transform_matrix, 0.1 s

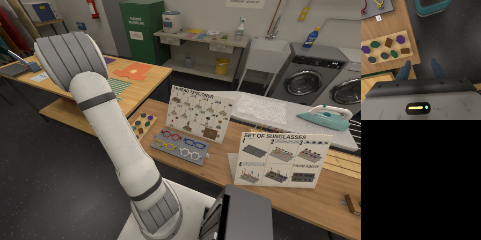R 504 -256 1068, 0 1 -100, 17 99 1, 53. Base. Head -69 46. Camera -47 75 1634, 25 -65 -72, -93 -36 0
matrix: -0.985 0.171 0.000 0.504 0.171 0.985 0.006 -0.256 0.001 0.006 -1.000 1.068; gripper: 0.053
base: 0.000 0.000 0.000
head: -1.204 0.803

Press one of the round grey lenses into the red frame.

matrix: -0.985 0.171 0.000 0.504 0.171 0.985 0.006 -0.303 0.001 0.006 -1.000 1.037
